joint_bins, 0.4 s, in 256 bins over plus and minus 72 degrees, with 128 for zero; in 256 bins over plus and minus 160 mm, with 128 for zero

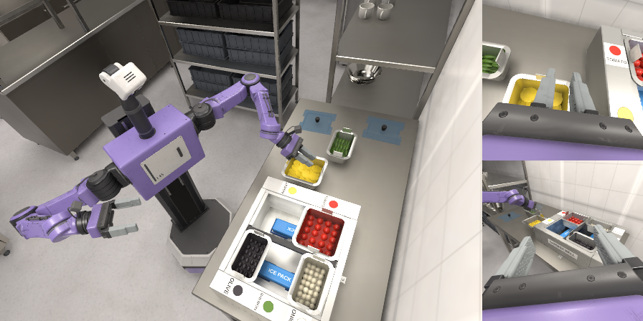R joints 103 112 109 140 -12 -49 143, 364 -213 380, 50 85 -16, 86 -47 19, 94. L joints 89 94 92 129 20 74 48, 532 424 173, 78 28 -56, 34 -94 1, 26. Torso joints 666. Base. Camera 946 -162 1072, -54 34 -77, 67 73 -15

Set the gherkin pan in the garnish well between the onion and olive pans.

128 128 129 128 128 128 128 255 122 143 130 113 151 98 114 70 127 128 128 128
